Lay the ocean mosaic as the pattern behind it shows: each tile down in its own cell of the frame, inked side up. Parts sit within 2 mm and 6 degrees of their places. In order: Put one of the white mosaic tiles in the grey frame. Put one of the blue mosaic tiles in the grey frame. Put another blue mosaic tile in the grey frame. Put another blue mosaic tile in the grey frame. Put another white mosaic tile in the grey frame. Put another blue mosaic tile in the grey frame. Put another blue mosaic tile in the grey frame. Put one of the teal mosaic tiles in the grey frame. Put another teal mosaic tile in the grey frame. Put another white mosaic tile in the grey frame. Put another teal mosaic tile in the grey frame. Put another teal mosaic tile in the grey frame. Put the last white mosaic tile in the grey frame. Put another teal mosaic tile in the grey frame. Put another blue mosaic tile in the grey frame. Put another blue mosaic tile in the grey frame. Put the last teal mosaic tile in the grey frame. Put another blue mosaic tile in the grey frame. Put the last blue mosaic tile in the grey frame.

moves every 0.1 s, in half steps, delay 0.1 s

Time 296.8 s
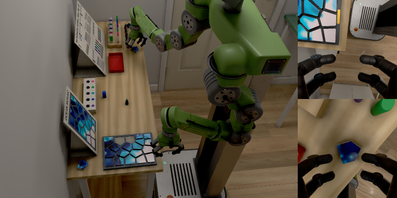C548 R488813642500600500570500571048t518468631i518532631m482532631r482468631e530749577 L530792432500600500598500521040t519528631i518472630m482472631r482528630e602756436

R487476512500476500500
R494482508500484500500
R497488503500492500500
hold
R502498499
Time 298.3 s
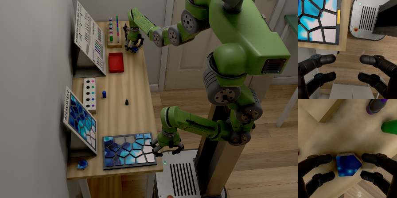C548 R486822644500600500560500580048t518468631i518532631m482532631r482468631e528746580 L530792432500600500598500521040t519528631i518472630m482472631r482528630e602756436

R501504498
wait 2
Rt500503500i500497500m500497500r500503500
Rt500505500i500495500m500495500r500505500
Ri500495500m500495500r500505500
Rt500504500i500495500m500495500r500505500
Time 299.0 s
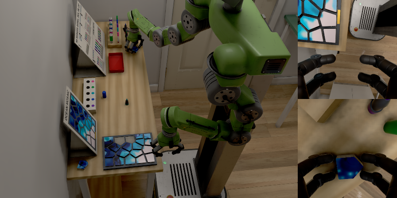C548 R486822644500600500560500580042t518471631i518529631m482529631r482471631e528746580 L530792432500600500598500521040t519528631i518472630m482472631r482528630e602756436

Rt500505500i500495500m500495500r500505500
Ri500495500m500495500r500505500
Rt500498500i500495500m500500499r500499500
Ri500495500m500500499r500499500
Ri500495500
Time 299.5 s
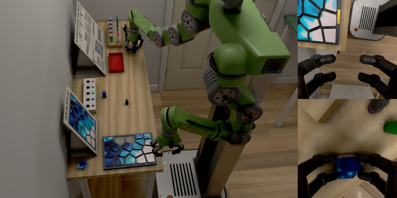C548 R486822644500600500560500580032t518474631i518522631m482526631r482474631e528746580 L530792432500600500598500521040t519528631i518472630m482472631r482528630e602756436

Rt500503499i500498499m500496499r500504499
Rt500506498i500495497m500493498r500508497
Ri500494497m500492498r500509497
Ri500494497
Rm500492497r500507498
hold
